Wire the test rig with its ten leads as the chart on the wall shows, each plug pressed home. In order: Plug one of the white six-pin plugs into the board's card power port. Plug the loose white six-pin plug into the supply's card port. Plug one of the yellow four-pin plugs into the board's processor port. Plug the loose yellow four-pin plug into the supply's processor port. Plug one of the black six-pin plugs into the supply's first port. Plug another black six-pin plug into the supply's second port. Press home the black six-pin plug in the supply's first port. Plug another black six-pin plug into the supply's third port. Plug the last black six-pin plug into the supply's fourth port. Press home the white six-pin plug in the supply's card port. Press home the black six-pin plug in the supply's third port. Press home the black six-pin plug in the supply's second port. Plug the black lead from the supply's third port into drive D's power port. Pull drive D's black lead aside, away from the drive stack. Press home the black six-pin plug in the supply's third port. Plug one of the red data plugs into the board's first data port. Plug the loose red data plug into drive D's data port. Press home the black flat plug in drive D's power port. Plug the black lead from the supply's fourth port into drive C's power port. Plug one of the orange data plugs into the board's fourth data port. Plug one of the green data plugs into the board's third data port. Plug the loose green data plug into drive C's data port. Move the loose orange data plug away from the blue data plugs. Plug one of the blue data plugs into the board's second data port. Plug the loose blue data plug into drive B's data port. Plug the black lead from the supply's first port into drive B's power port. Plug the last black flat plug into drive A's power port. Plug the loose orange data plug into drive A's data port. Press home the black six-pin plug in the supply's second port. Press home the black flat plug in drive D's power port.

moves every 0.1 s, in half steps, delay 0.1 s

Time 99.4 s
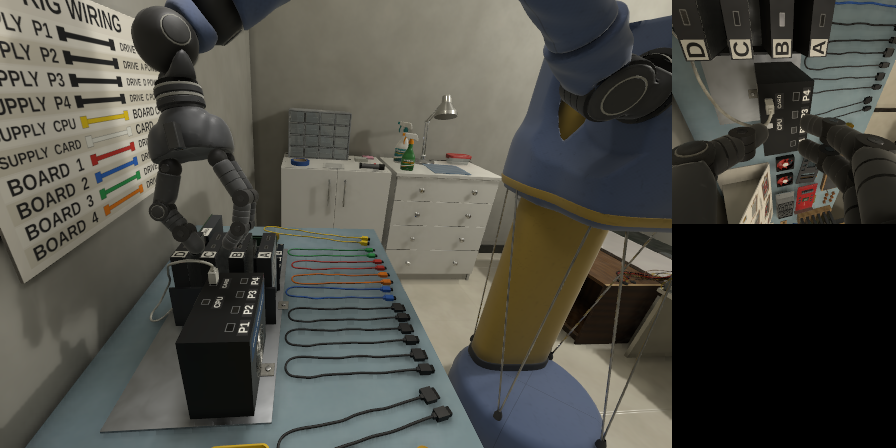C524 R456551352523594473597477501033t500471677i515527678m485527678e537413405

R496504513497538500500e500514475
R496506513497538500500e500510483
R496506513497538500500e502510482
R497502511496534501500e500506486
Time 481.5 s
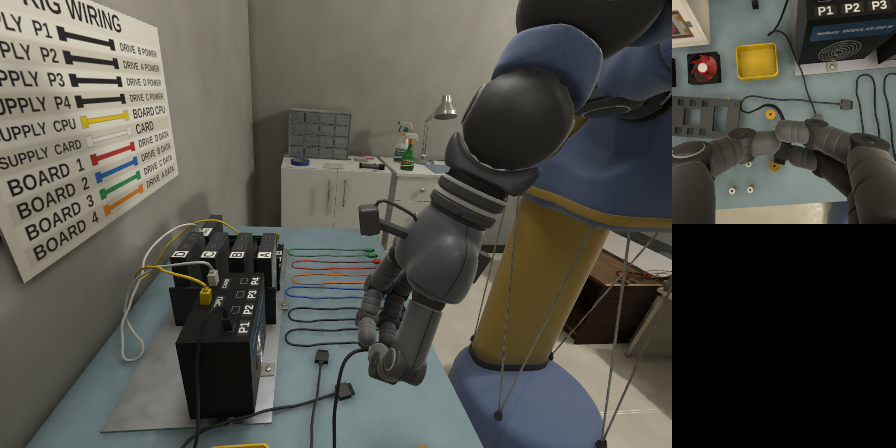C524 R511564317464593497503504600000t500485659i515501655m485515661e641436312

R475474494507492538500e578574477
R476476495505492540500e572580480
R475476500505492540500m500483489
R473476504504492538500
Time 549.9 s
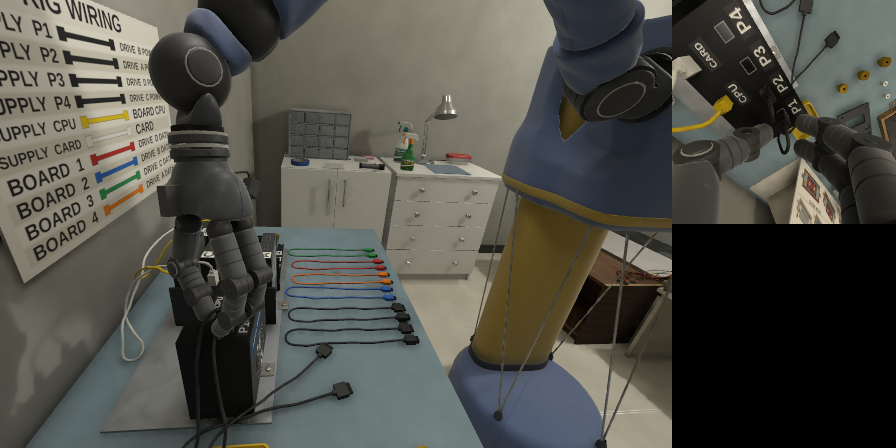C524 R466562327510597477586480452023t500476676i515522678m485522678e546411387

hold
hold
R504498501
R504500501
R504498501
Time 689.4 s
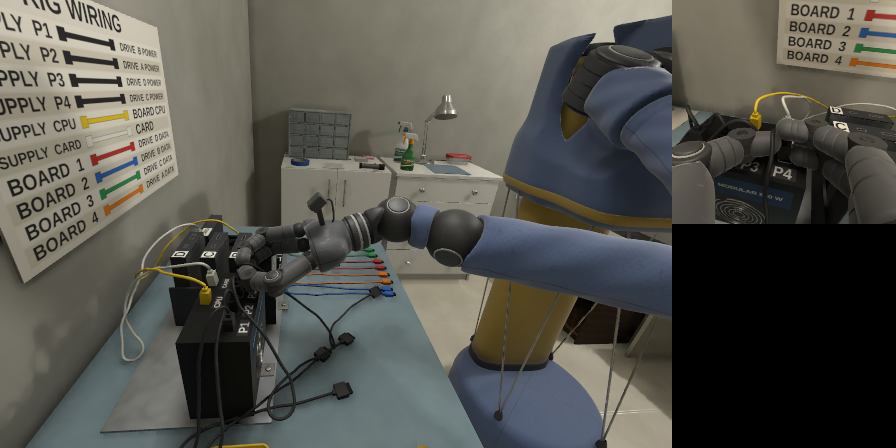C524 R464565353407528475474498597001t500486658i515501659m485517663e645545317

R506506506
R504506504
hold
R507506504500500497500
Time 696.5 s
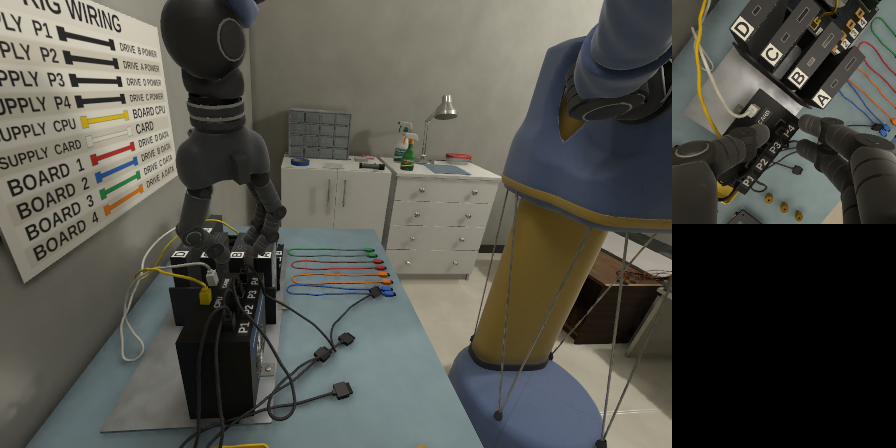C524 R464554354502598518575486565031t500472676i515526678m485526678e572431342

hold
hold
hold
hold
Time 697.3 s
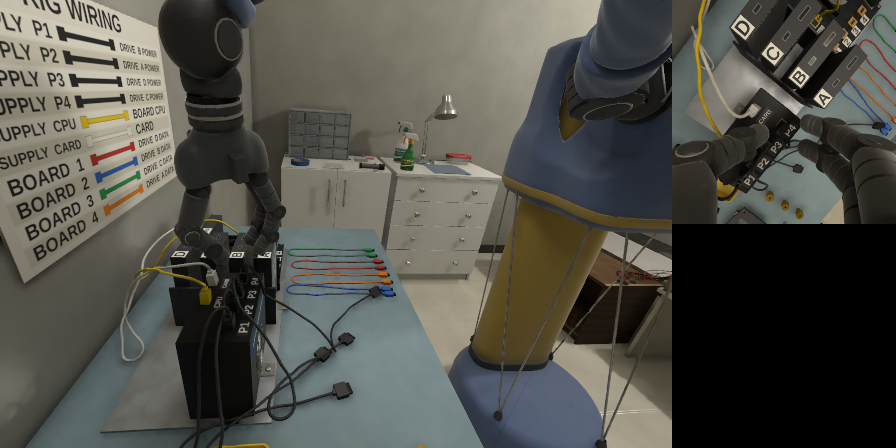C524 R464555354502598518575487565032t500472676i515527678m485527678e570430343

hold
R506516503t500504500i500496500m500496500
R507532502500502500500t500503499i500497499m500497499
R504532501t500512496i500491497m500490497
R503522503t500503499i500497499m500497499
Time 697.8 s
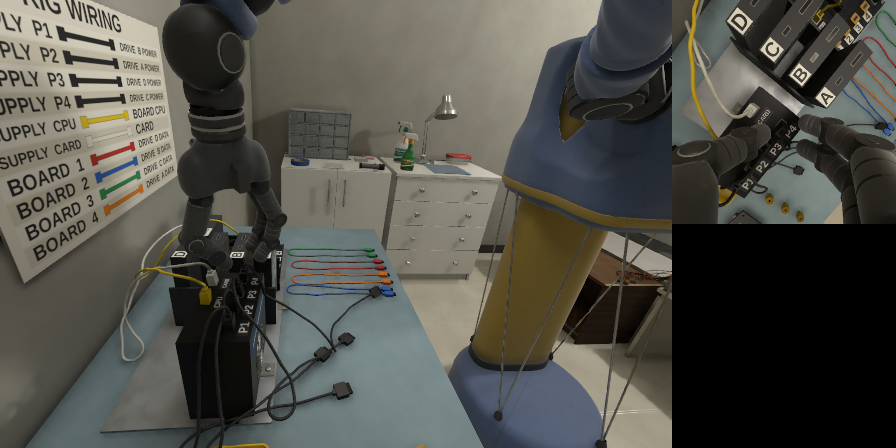C524 R465558353502598518575486565028t500474676i515525678m485525678e570433343

R503510503t500510497i500492498m500492498
Rt500499501i500501501m500501501
R504496501t500506498i500495499m500495499
Rt500493503i500504502m500505502
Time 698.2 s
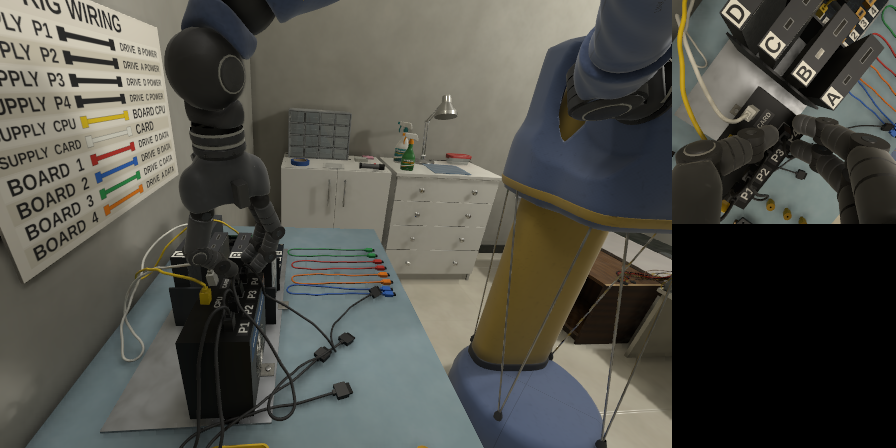C524 R465562353503598518575486564012t500483674i515518676m485518676e569435342

Ri500504502
R500496503
hold
R501496504
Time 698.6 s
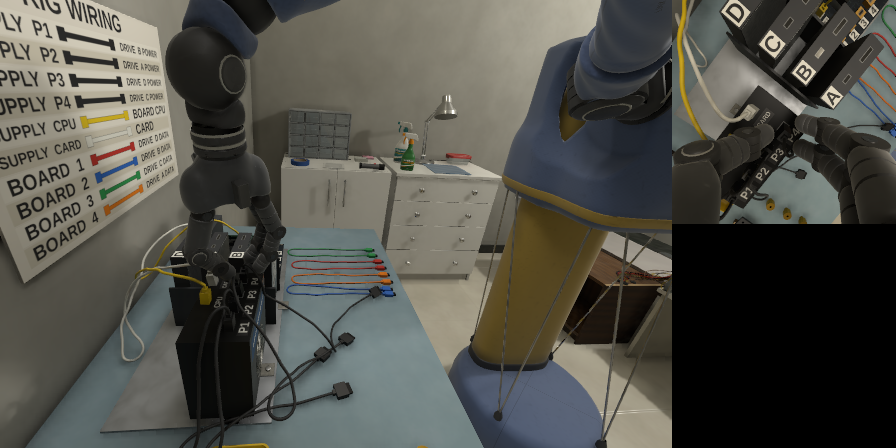C524 R465562353502598518575487564022t500477676i515522678m485522678e569435342

hold
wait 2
Rt500505500i500495500m500495500
hold
Rt500505500i500495500m500495500
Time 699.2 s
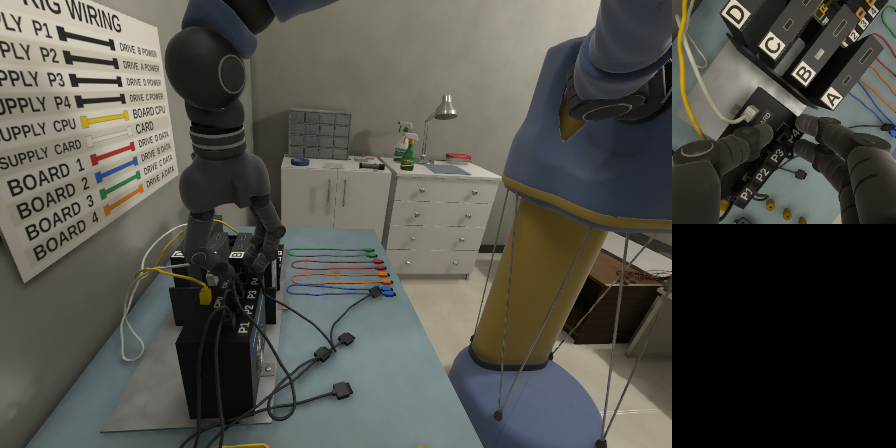C524 R465562354502598518575487564022t500477677i515521678m485522678e569435342

Rt500505500i500495500m500495500
Rt500505500i500495500m500495500
Rt500505500i500495500m500495500
Rt500505500i500495500m500495500
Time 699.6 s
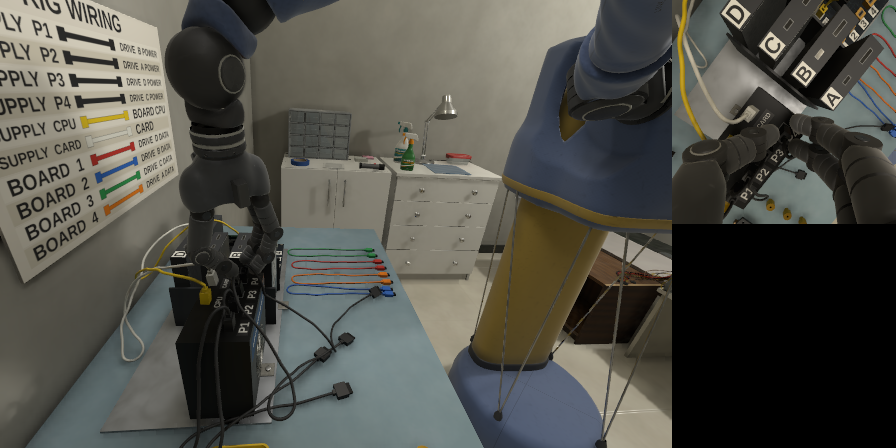C524 R465562354502598518575487564008t500484676i515515678m485515678e569435342

Rt500505500i500495500m500495500
Rt500499500i500494500m500499500
Ri500494500
Ri500494499m500500499
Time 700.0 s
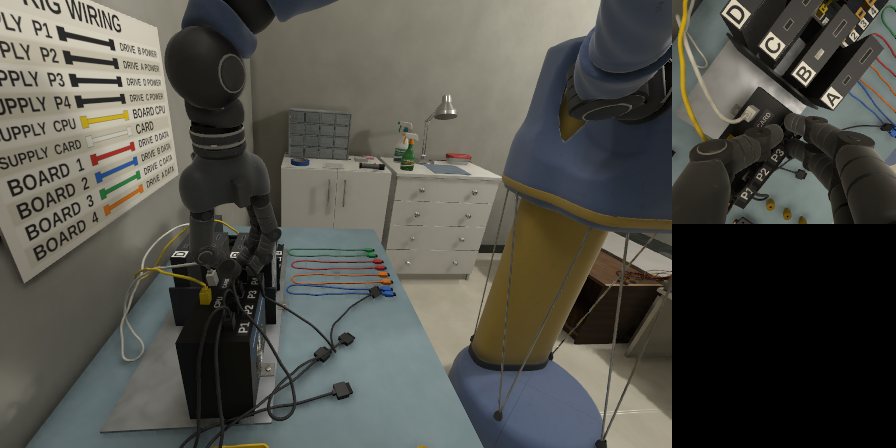C524 R465562353502598518575487564001t500487677i515509678m485512679e569435342

Rt500504499i500499499m500496499
Rt500507498i500498498m500494498
hold
hold
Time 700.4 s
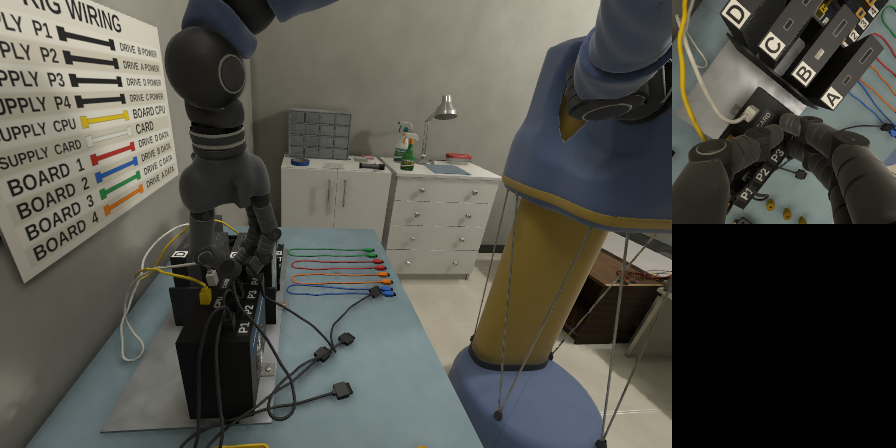C524 R465562354502598518575487564000t500488676i515504677m485512678e569435342

hold
R501498504
R500498506
R500498508
R500500508
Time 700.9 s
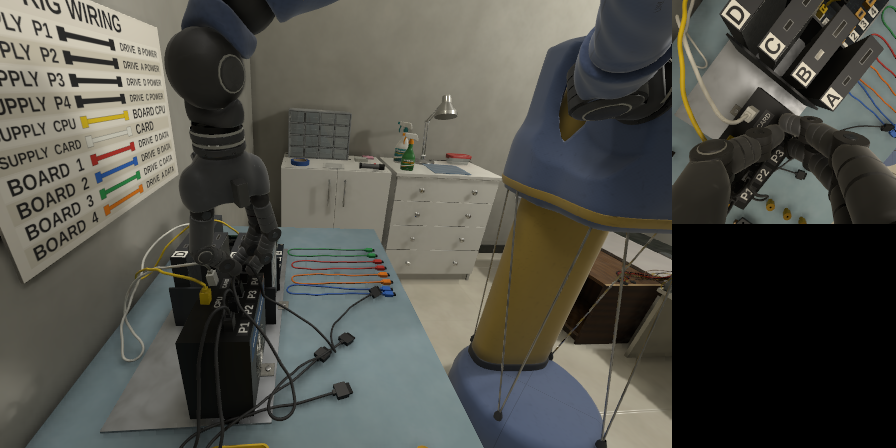C524 R464562354503598518575487564000t500489676i515504677m485512678e569435342

R500500508
hold
R501502504
R500504503
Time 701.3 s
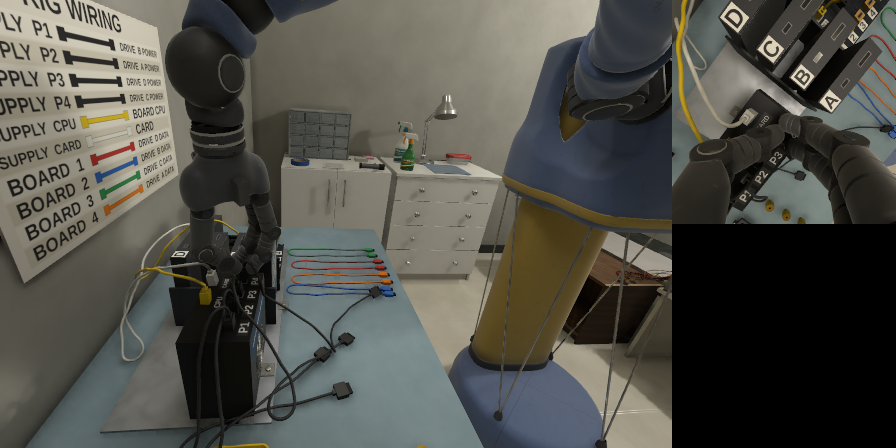C524 R464562355503598517575487565000t500489676i515504677m485512678e568435343

R500506503
R501508504
R500510503t500504498
R500512503
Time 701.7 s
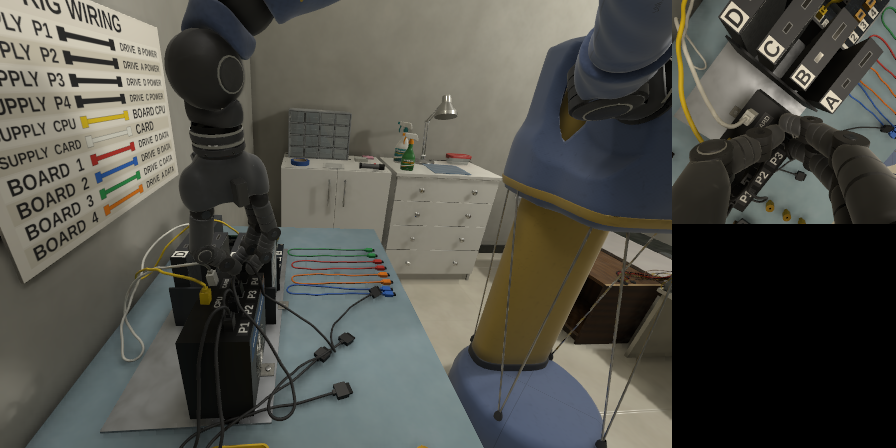C524 R464562355503598517575487565000t500489676i515504677m485512678e568435343

R500514503t500506498i500498499m500493498
R500514503
Rt500507498i500497499m500490497
Rt500508497i500496499m500489496
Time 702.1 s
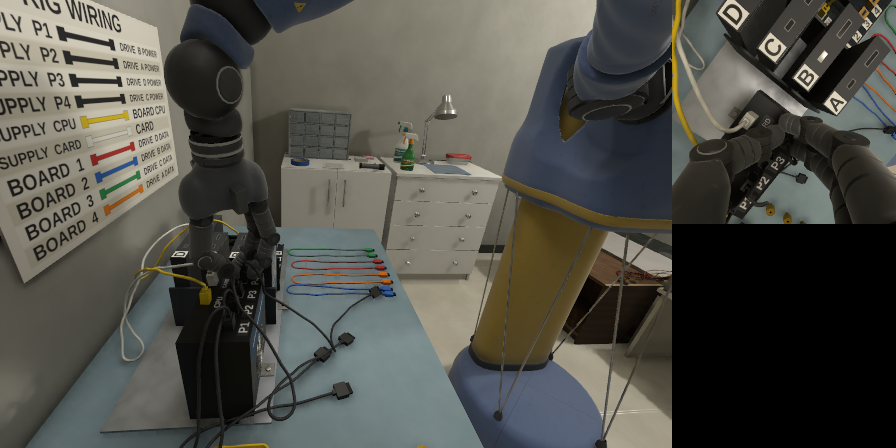C524 R464565355503598518575486564000t500490676i515504676m485514679e567437343

hold
Rt500510496i500495498m500488496
Rt500508497i500497499m500491497
Rt500502499i500499499m500497499
Rt500499500i500501500m500501500
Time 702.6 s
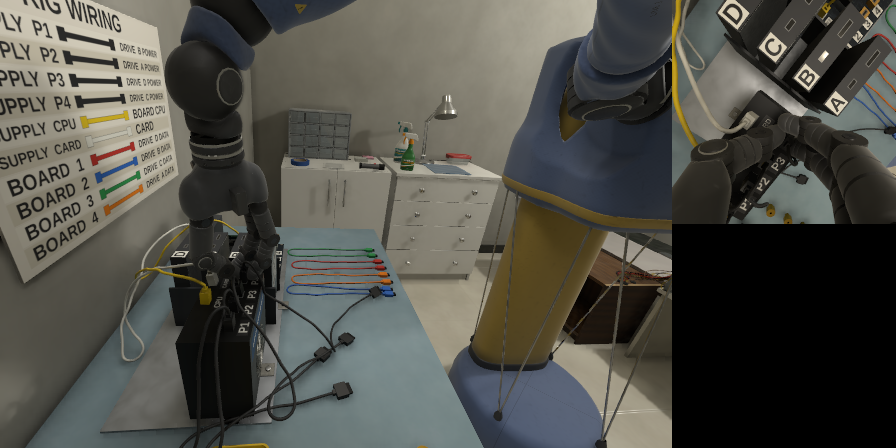C524 R464565354503598518575486564000t500490676i515503677m485514679e568437342

R503498503t500498500i500503500m500502500
Rt500497500i500504500m500503500
Rt500496500i500505500m500504500
Rt500491500i500512501m500506499
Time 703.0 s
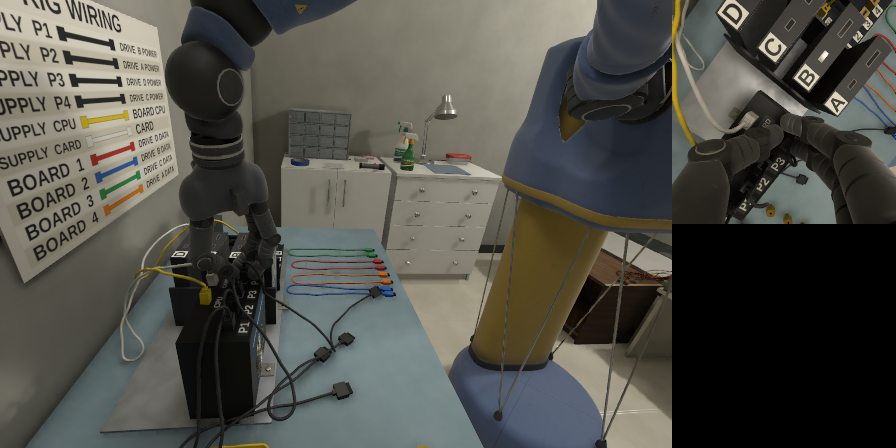C524 R464565355503598518575487564001t500487676i515506677m485517679e568437342

Rt500490500i500511501m500502499
Rt500490501m500500499
Rt500493501i500504501
hold
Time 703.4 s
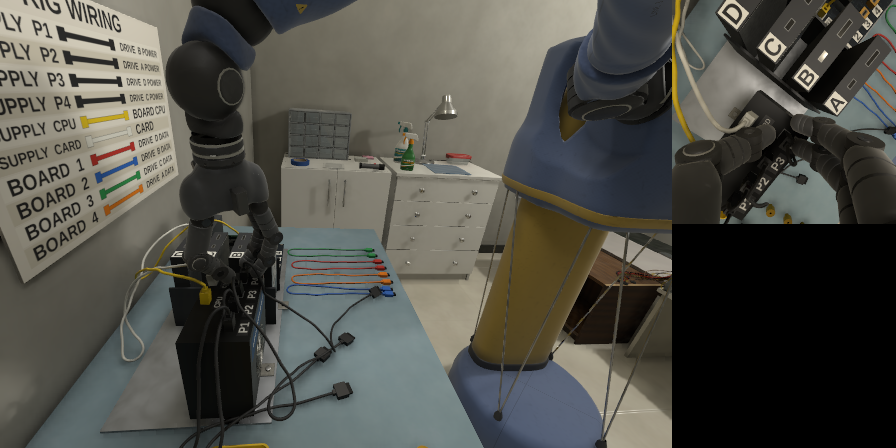C524 R464565355502598518575487564018t500478676i515517678m485520678e568437342

hold
R501496501m500499500
R501492501t500498502
R503488503
R503484503t500501501
R503484503t500504500
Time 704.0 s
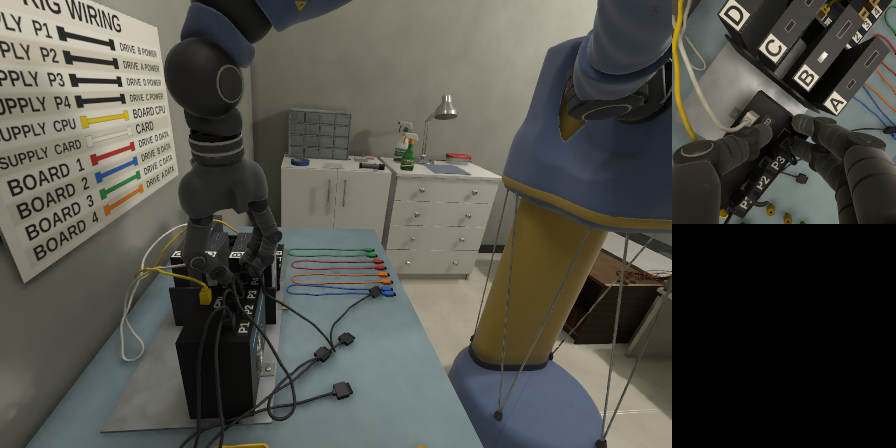C524 R464564355502598518575487564021t500475677i515518678m485519678e568436342

R503488503t500504499
Rt500503499
hold
hold
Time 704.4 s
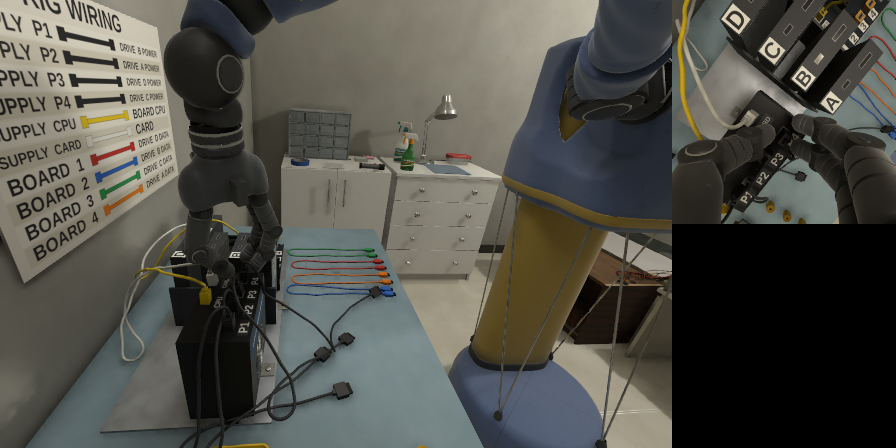C524 R464562355502598518575487564016t500479677i515518678m485519678e568435343

R504494501
R506490503
hold
hold
hold
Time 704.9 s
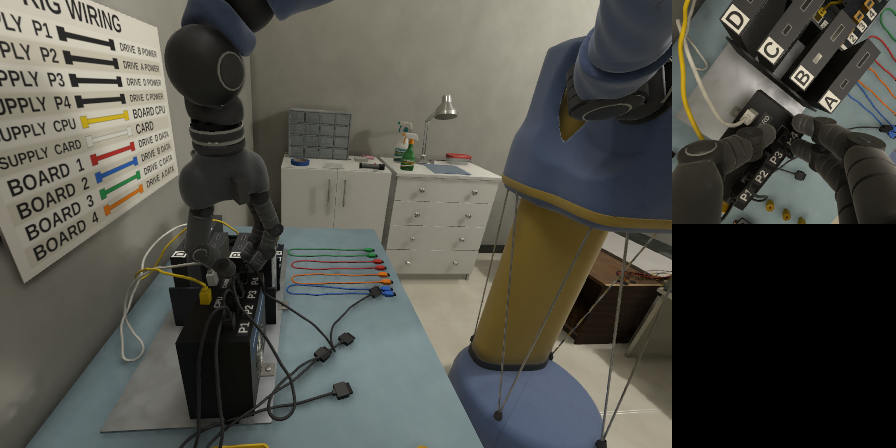C524 R464561355502598518575487564016t500479677i515518678m485519678e569434342

Rt500504500i500496500m500495500
Rt500505500i500495500
Rt500505500i500495500m500494500
Rt500505500i500495500m500494500
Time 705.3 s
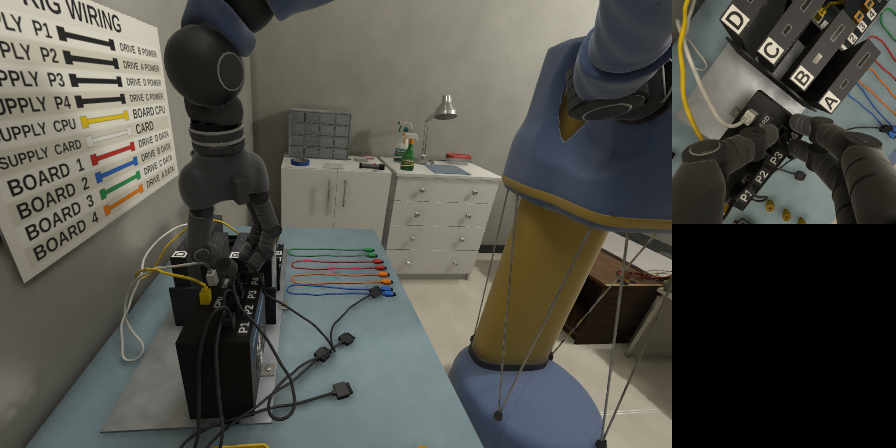C524 R464561355502598518575487564009t500483677i515514678m485515678e569434342

Rt500505500i500495500m500494500
Rt500505500i500495500m500494500
Rt500505500i500494500m500500499
Rt500500499i500494500
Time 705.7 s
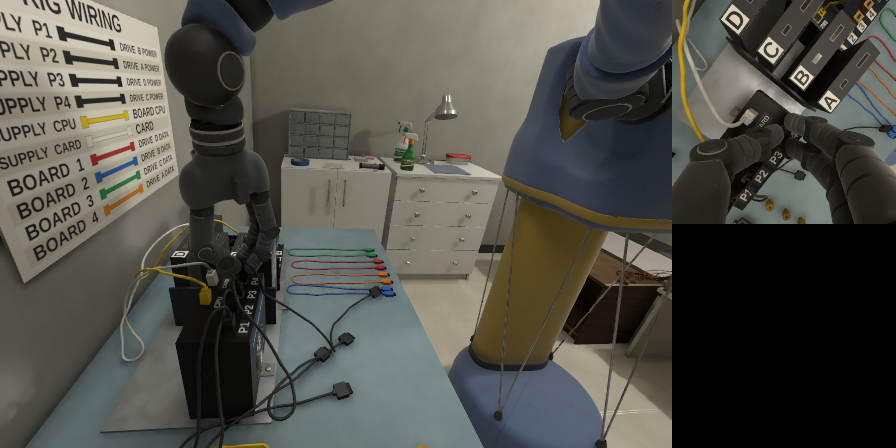C524 R464561355502598518575487564000t500488677i515509678m485510679e569434342

Rt500502499i500499499m500497499
Rt500506498i500497498m500492498
R504496501t500506498
hold
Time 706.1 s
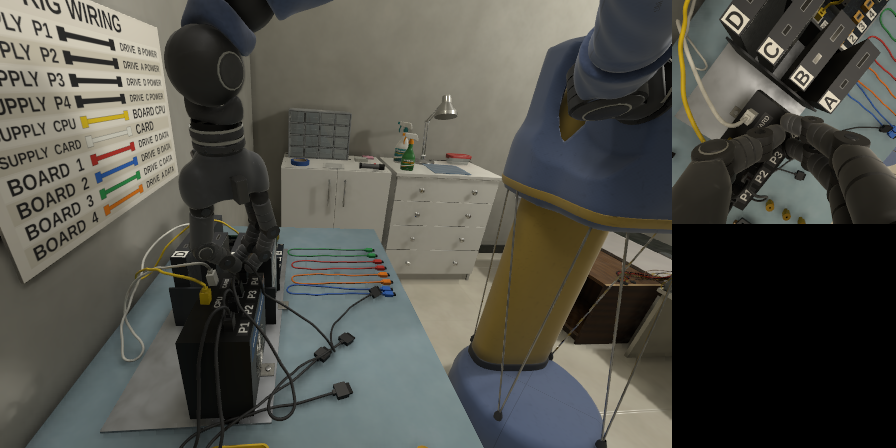C524 R464561355502598518575487564000t500490676i515505677m485510679e569434343

hold
R501500504
R501502504
R501504504
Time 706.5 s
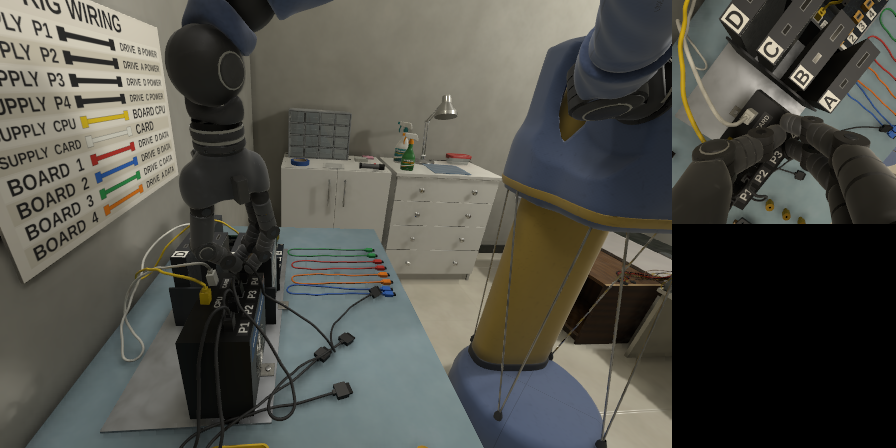C524 R464561355502598518575487564000t500491676i515505677m485509678e569434342

hold
hold
hold
R500506503
R501508504
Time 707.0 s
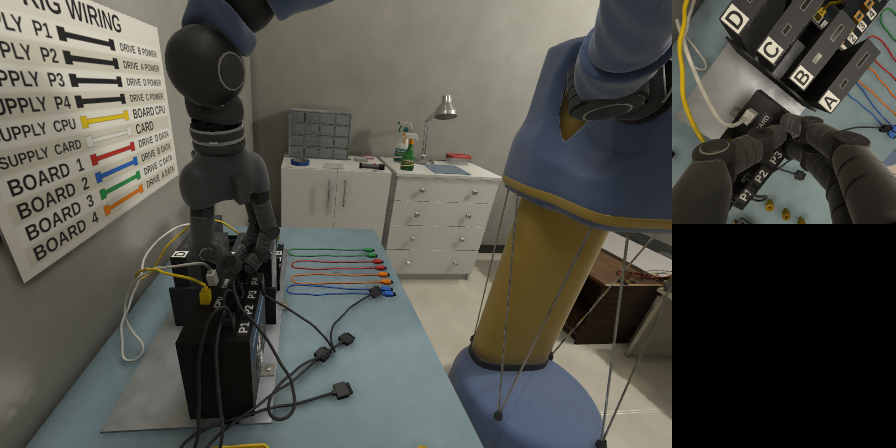C524 R464561355503598518575487565000t500491676i515505677m485509678e568435343

R501508504
hold
hold
R500508506
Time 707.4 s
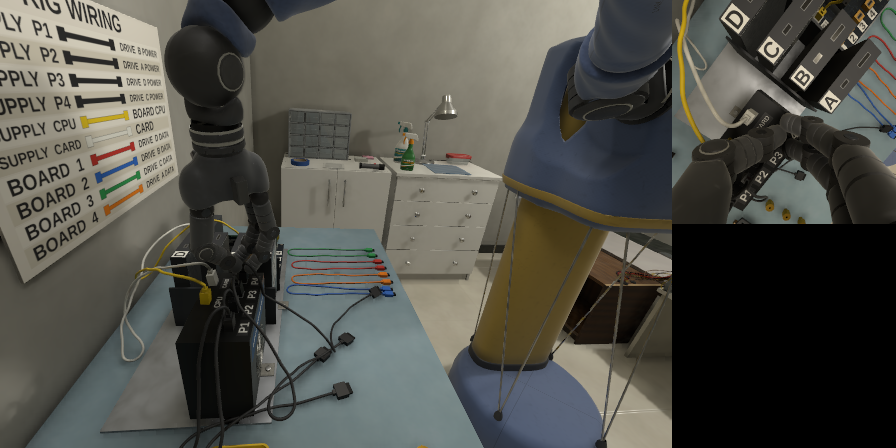C524 R464562355503598517575487565000t500491676i515505677m485509678e568435343

R501508507
R500510508
hold
R500512506
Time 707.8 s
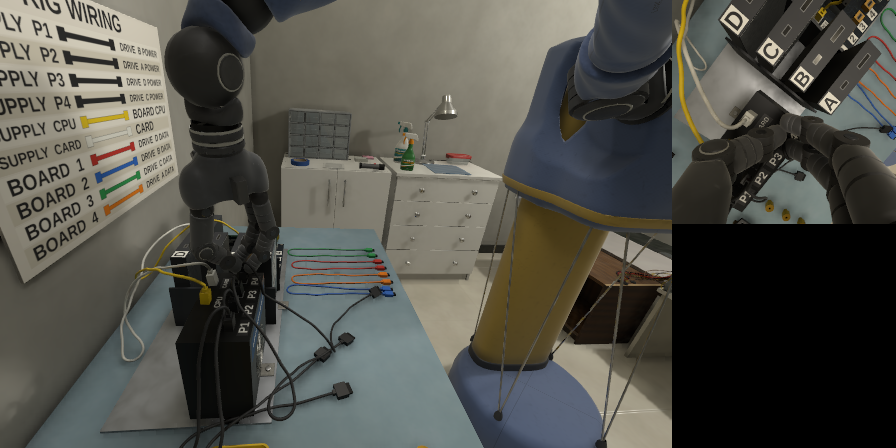C524 R464562355503598517575487565000t500491676i515505677m485509678e568435343

R503508503
R503508503
hold
hold
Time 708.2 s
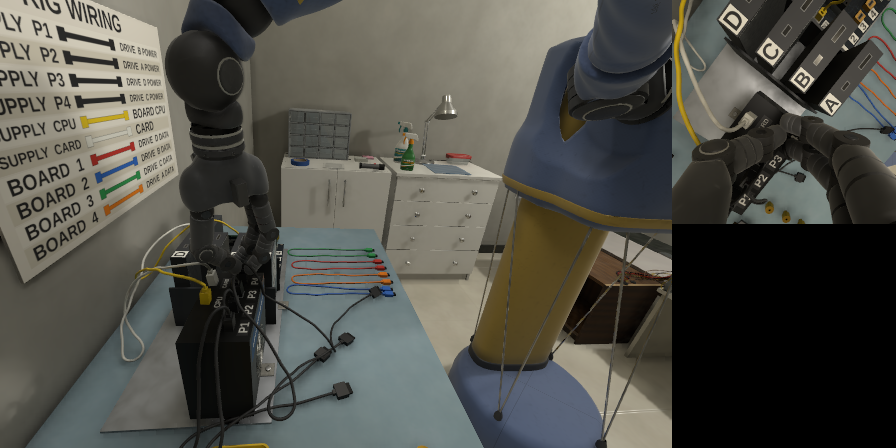C524 R464563355503598517575487565000t500491676i515505677m485509678e567436343

R501510504
R503512503
hold
R503510503
R503506503
R503500503
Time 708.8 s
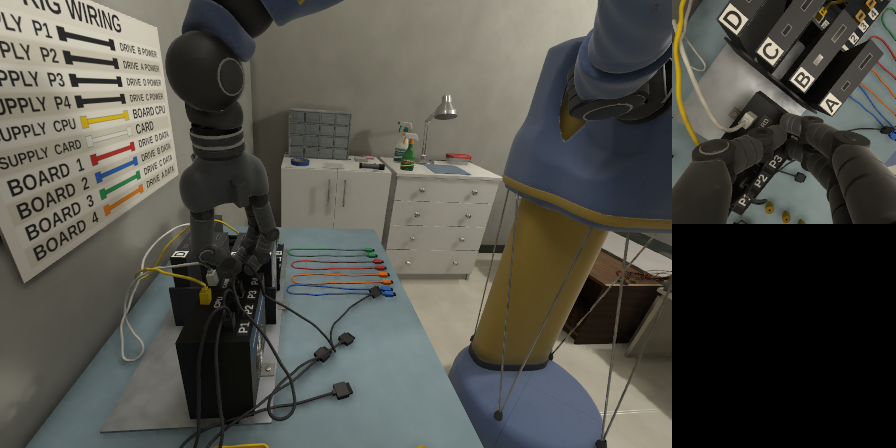C524 R464563355503598517575487565000t500491676i515505677m485510678e567436343

R503498503
R503496503
hold
hold
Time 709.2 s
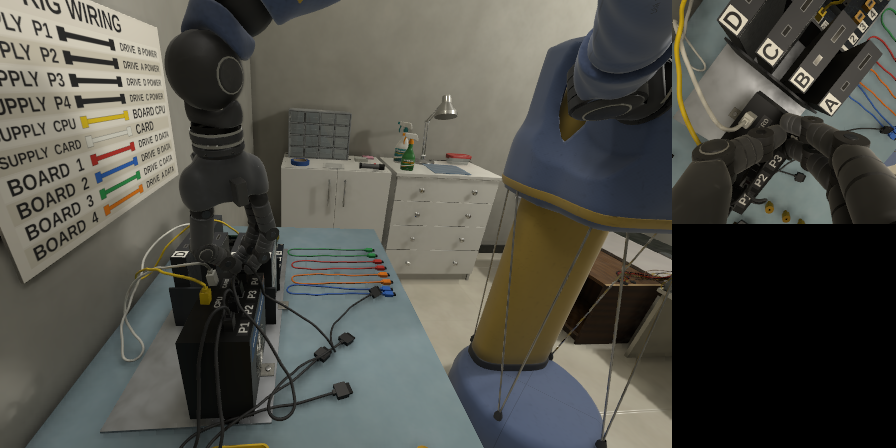C524 R464562355503598517575486564000t500491676i515505677m485509678e568435343

Ri500499499m500495498
Rt500499499i500503500m500499499
Rt500491500i500512501m500507500
Rt500486501i500516501m500513500
Rt500487501i500514501m500513500
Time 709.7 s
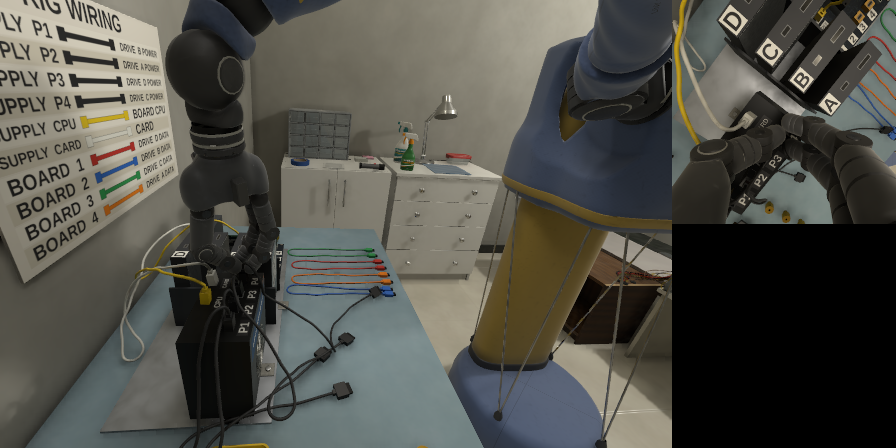C524 R464562355503598518575487564000t500489676i515509677m485510678e568435343

hold
Rm500503500
hold
R503496503
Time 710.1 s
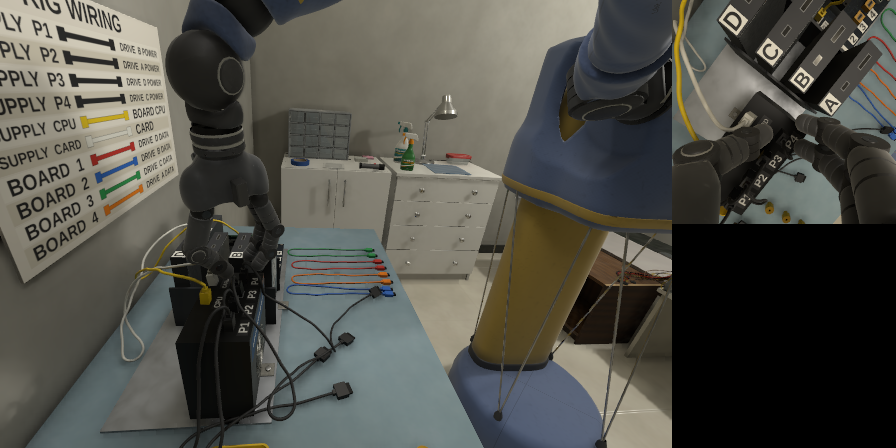C524 R464562355502598518575487564024t500476677i515522678m485523678e568435342

hold
R501492504
R501488504
R503482506
R503476506
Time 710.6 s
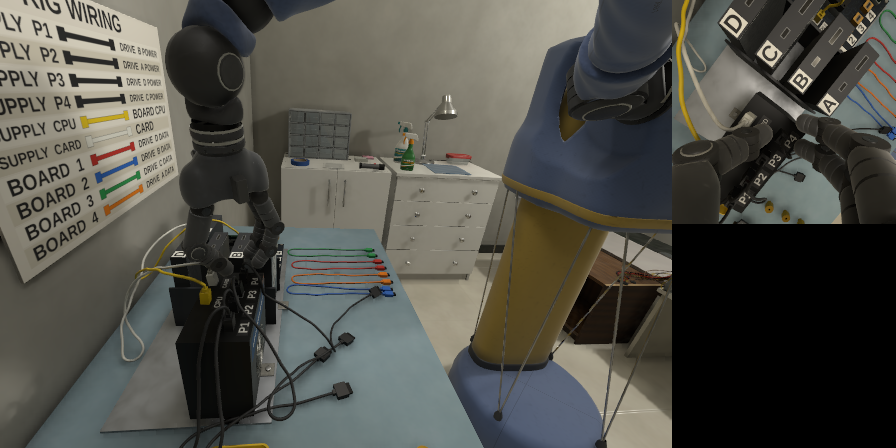C524 R464561356502598518575487564024t500476677i515522678m485523678e568435343

R501468504
R496454501
R492444500
R494460503
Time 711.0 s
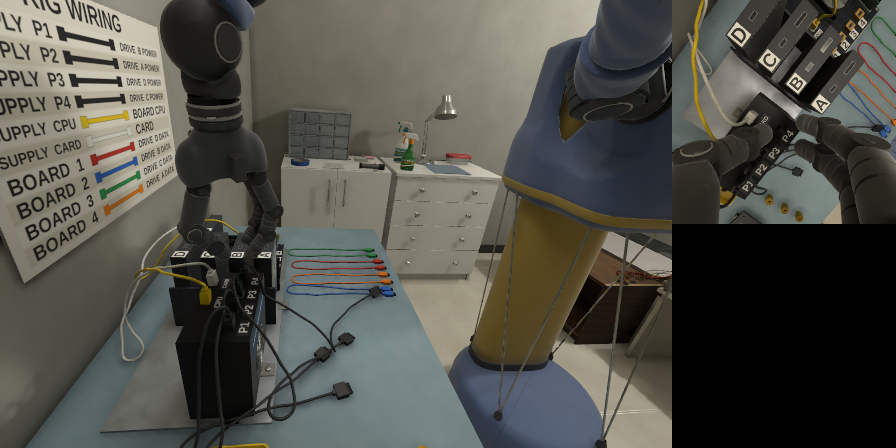C524 R463553356502598518575487565024t500476677i515522678m485523678e569431344

hold
hold
hold
R511484489499510501500t500496500i500504500m500504500
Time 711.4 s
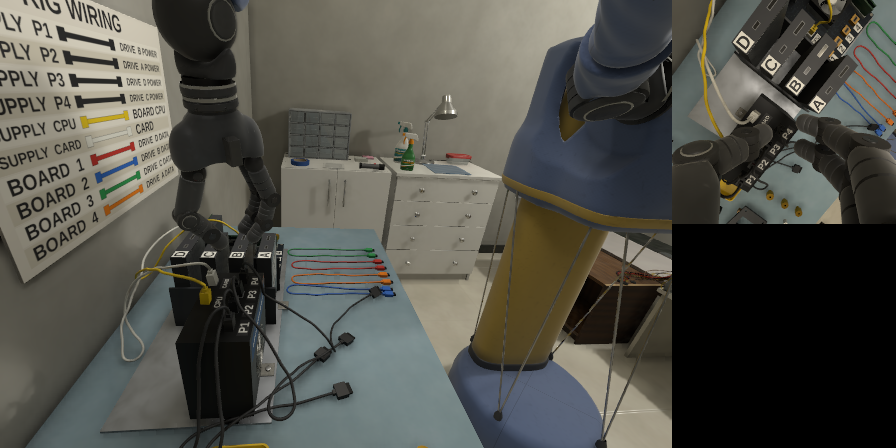C524 R462550356502598518575487564024t500476677i515522678m485523678e569428345

R523470478494520503500t500488500i500513500m500513500
R524472479493528504500t500480500i500520500m500520500
R517486489491532506500t500475500i500525500m500525500e491474520
R509496492493536507500t500474500i500527500m500526500e487478521
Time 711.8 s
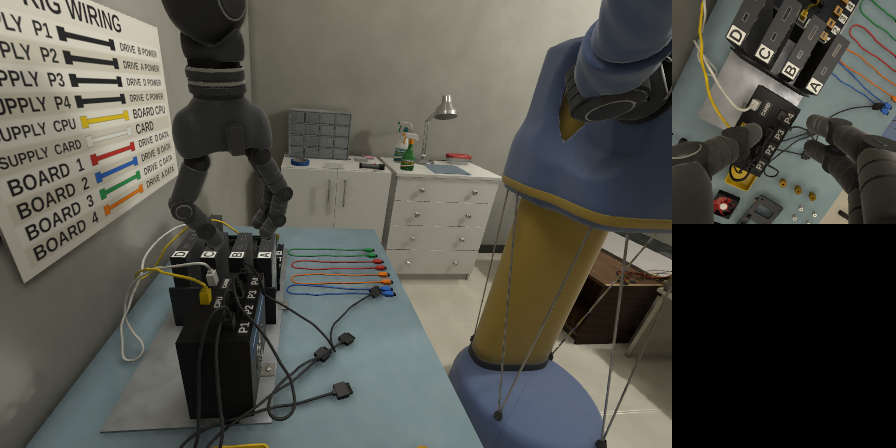C524 R466546352503599513585491552055t500460677i515538679m485538678e572423347

R507498493493536507500t500474500i500527499m500527500
R510498493493536507500t500477500i500527499m500527500
R510496493493534507500t500474499i500525499m500522500
R510496496494534508500t500476500i500518501m500523500
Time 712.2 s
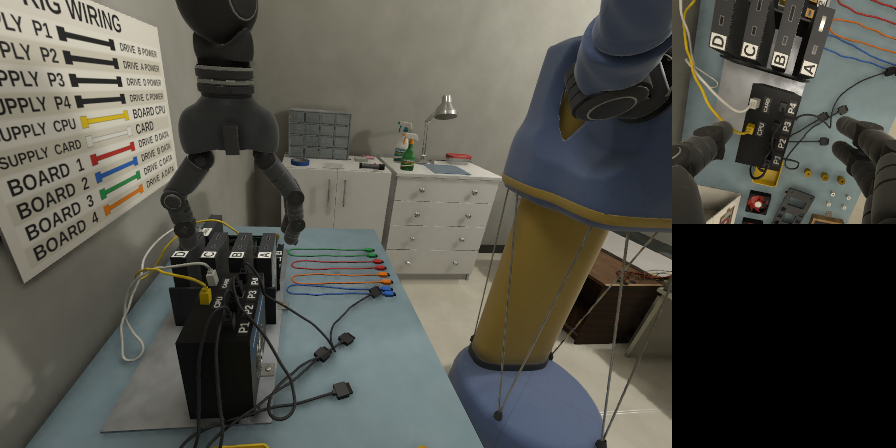C524 R467547349500600508596498527121t500428677i515572678m485572679e573416350

R509496494496536510500t500486500i500511500m500515499
R509498494496536510500t500495500i500508500m500508499
R509498492496534510500t500499499
R509498494496536510500
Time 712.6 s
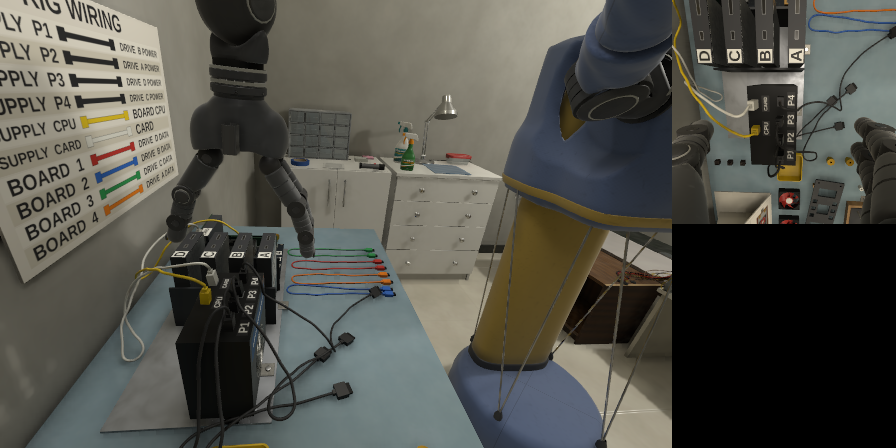C524 R468547348495600505600505501152t500409677i515590678m485590678e576412350

R509498494497536511500
R510498496498534510500t500499500
R510498493498534510500
R510500493498536510500
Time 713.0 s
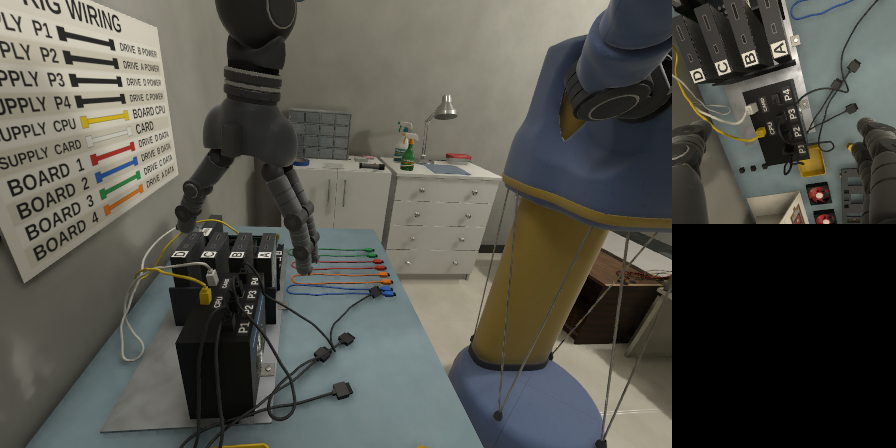C524 R470547346489599505596512474152t500408676i515591678m485590678e581409349

R507498493501534510500
R506496497501520507500
hold
R503498503500500500500
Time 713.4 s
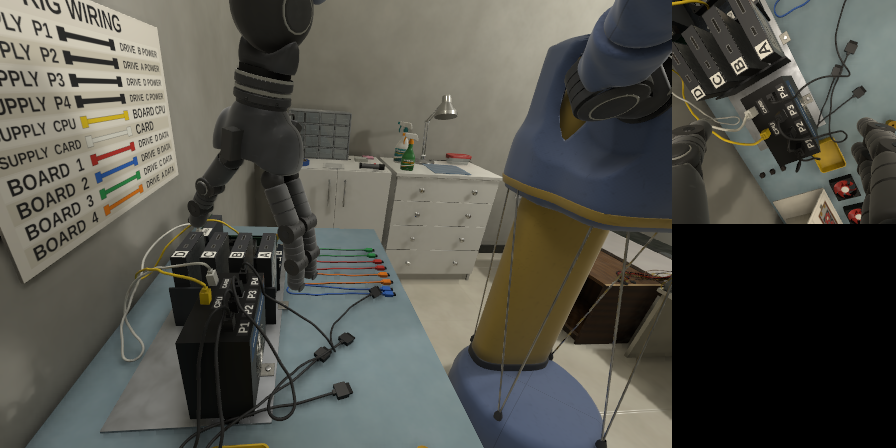C524 R471548345484598507588517456152t500408677i515591678m485590678e585408347

hold
hold
hold
R503494503
hold
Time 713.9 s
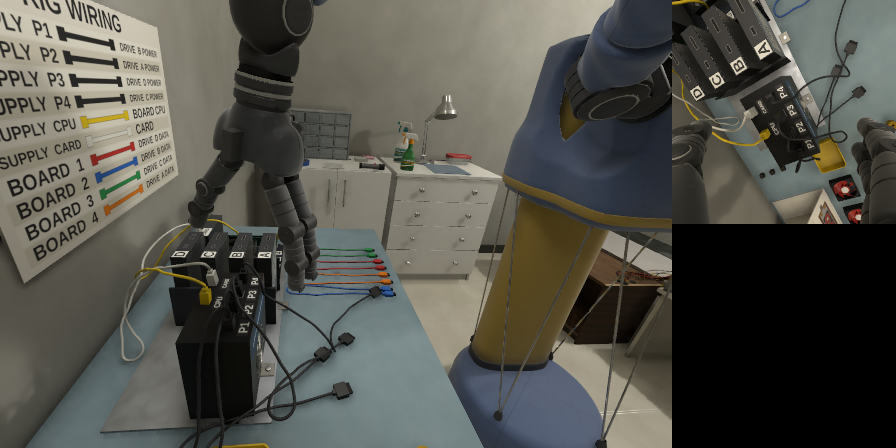C524 R471548344485599507588517456152t500408677i515591678m485590678e585408347

hold
hold
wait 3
R499526504
R497554506
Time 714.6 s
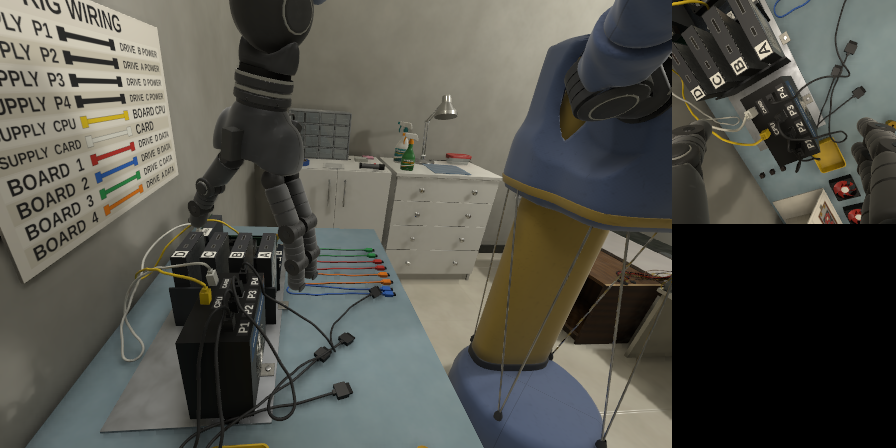C524 R470548345485599507588517456152t500408677i515591678m485590678e585408347

R499558504
R503544500
R504532501
R506528503
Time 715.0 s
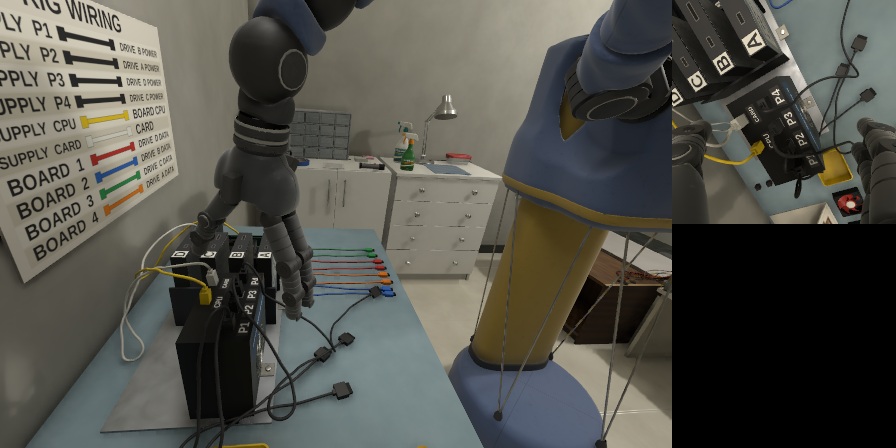C524 R470560345485599508588517456152t500408677i515591678m485590678e581414345

R506516503
hold
R501496501
hold
R501496501499500499500
R503490500494500489500
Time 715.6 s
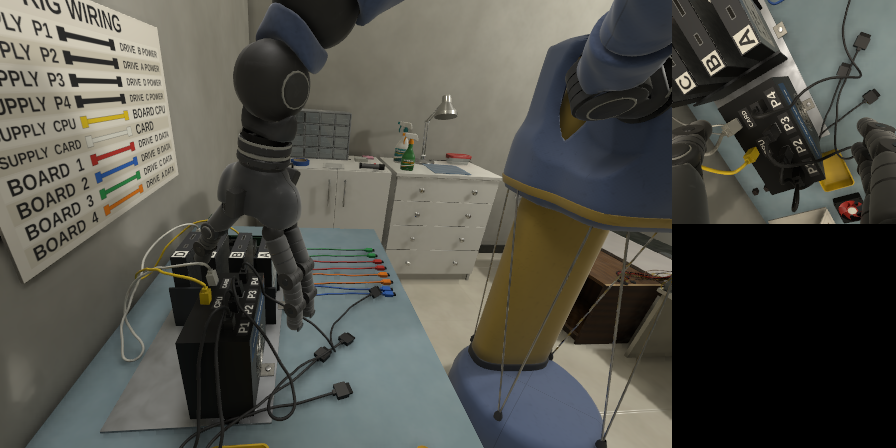C524 R470564345485599508588517456152t500408677i515591678m485590678e580417344

R501484499489500477500
R501482501486500474500
R503486503488500476500
R506492500492498483500
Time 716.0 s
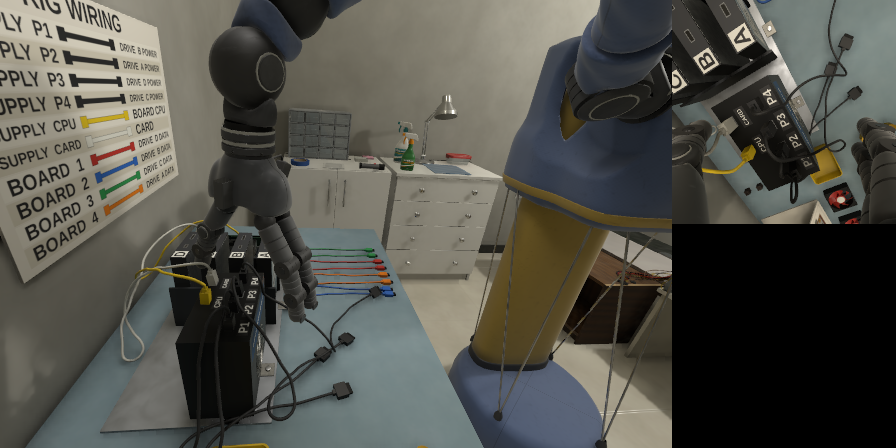C524 R471562344498600501589503455152t500408677i515591678m485590678e570414354

R506498497
R509500497
R510500499
hold
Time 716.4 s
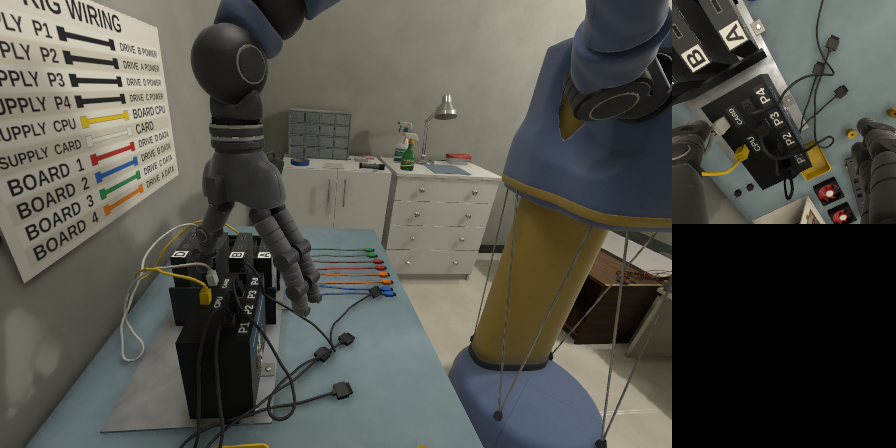C524 R472561343505600498590495456152t500406676i515591678m485590678e565413359

Rt500504502
R501500504
Rt500505502
hold
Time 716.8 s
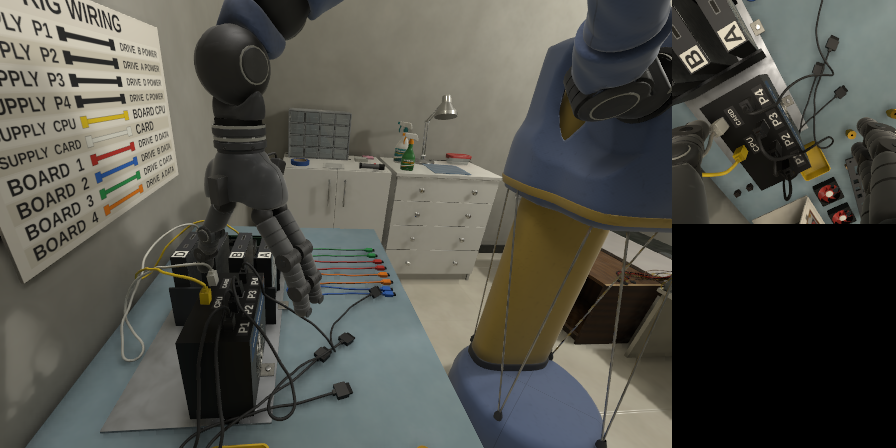C524 R472561344504600498590495456152t500406676i515591678m485590678e565413359

Rt500505502
R504502504
Rt500505502
R504504504
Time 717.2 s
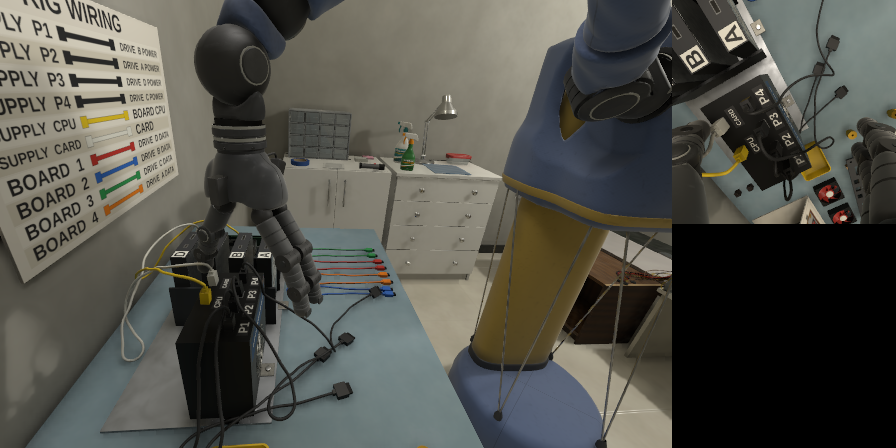C524 R472562344504600498590496456152t500406676i515591678m485590678e566413359

R506504506t500506503
hold
hold
hold
